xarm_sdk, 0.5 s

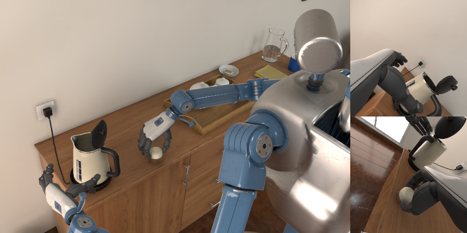R 573 235 854, 0 0 -100, 22 98 0, 55, tips 22 29 176, 30 105 178, 6 105 178, -18 100 173, -39 103 155. L 555 644 999, 64 -75 -17, -76 -65 -1, 136, tips 22 25 170, 29 -157 172, 5 -159 173, -18 -158 168, -40 -155 141. Camera -335 979 2039, 57 -53 -64, -64 -77 7
right.set_servo_cartesian([572.8, 234.8, 853.9, 179.8, -0.1, 167.4])
right.set_gripper_position(343)
right.move_thumb(21.7, 28.6, 176.4)
right.move_index(29.9, 104.9, 178.1)
right.move_middle(5.7, 104.9, 177.6)
right.move_ring(-17.6, 99.6, 172.7)
right.move_little(-39.1, 102.7, 154.9)
left.set_servo_cartesian([554.6, 644.4, 999.3, -176.9, -80.0, -52.4])
left.set_gripper_position(850)
left.move_thumb(21.6, 24.7, 169.8)
left.move_index(29.5, -157.4, 171.6)
left.move_middle(5.3, -158.5, 173.1)
left.move_ring(-17.8, -158.4, 167.8)
left.move_little(-39.5, -154.7, 140.8)

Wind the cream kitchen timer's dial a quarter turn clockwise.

right.set_servo_cartesian([572.5, 234.8, 842.7, 179.8, -0.1, 167.4])
right.set_gripper_position(236)
right.move_thumb(24.9, 68.1, 164.9)
right.move_index(29.1, 81.6, 172.9)
right.move_middle(6.5, 92.6, 174.4)
right.move_ring(-17.6, 97.6, 172.7)
right.move_little(-39.1, 101.4, 154.9)
left.set_servo_cartesian([554.3, 644.3, 999.7, -176.9, -80.1, -52.4])
left.move_thumb(21.7, 25.5, 169.3)
left.move_index(29.5, -157.4, 171.7)
left.move_middle(5.4, -158.6, 173.1)
left.move_ring(-17.8, -158.6, 167.8)
left.move_little(-39.7, -156.3, 140.0)
